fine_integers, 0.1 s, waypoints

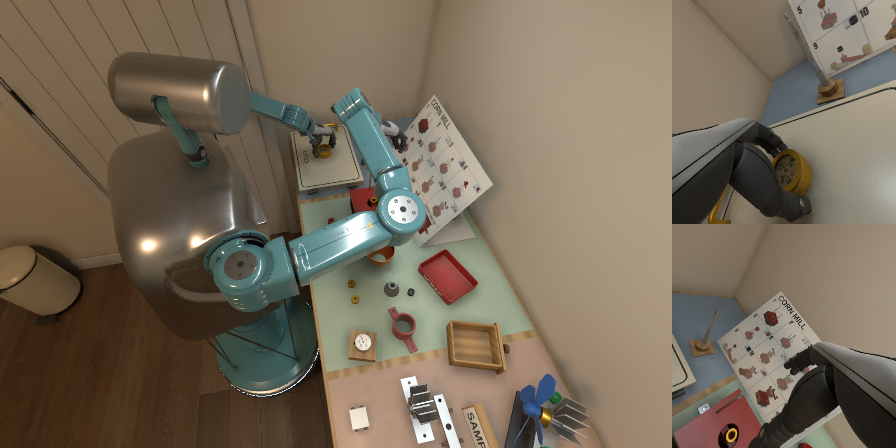R 539 16 1041, 0 0 -100, 100 0 0, 96, tips 15 -12 123, 21 106 124, 4 106 125. L 504 338 831, -1 0 -100, -96 -29 1, 67, tips 15 -6 124, 21 -88 125, 4 -87 125. Base. Camera 112 -544 1666, 25 53 -81, 88 -48 -4
53945,1580,104069,-22209,-22208,10,9600,1501,-1200,12308,2122,10562,12426,404,10631,12533,50432,33783,83060,25187,-18750,-132,6684,1506,-566,12392,2079,-8840,12516,381,-8659,12548,0,0,0

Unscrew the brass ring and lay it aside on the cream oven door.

53946,1587,104081,-22216,-22212,14,9600,1500,-1198,12308,2123,10560,12426,403,10630,12534,50338,33798,83051,16881,-26491,-65,6673,1526,-549,12368,2086,-8703,12554,382,-8685,12597,6,17,3
